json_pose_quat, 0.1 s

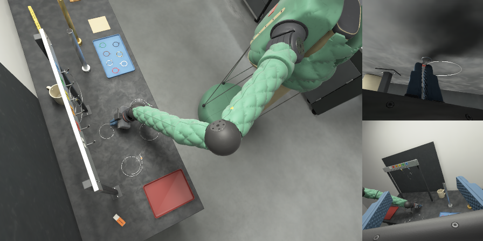R 684 -105 727, 37 93 -7, 92 -37 -12, 110. L 722 713 27, 61 28 -75, -42 91 0, 5. Camera 407 1018 1198, -2 -37 -93, -93 -33 15
{"right": {"position": [0.684, -0.105, 0.727], "rotation": [0.417, -0.630, -0.373, -0.539], "gripper": 0.110}, "left": {"position": [0.722, 0.713, 0.027], "rotation": [0.349, -0.200, 0.912, 0.075], "gripper": 0.005}}

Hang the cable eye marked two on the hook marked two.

{"right": {"position": [0.684, -0.106, 0.727], "rotation": [0.417, -0.629, -0.373, -0.539]}, "left": {"position": [0.718, 0.711, 0.059], "rotation": [0.349, -0.200, 0.913, 0.075], "gripper": 0.000}}
